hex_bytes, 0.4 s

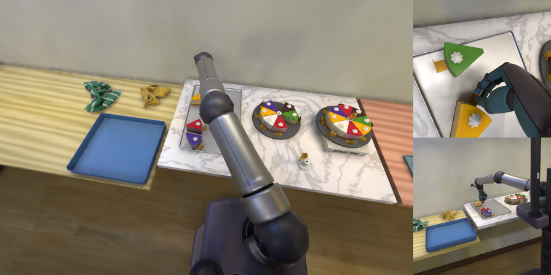R 8 695 702, -34 93 -17, 83 38 41, 0, tips 15 41 124, 23 54 125, 6 54 124, -10 40 59, -21 40 53. Base. Camera 739, 0 85 53, 100 0 0

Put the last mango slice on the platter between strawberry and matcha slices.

54E8EF5037F38F1A2EFFF8008008008008008008008008008028147DA7FB80A7F0800800800
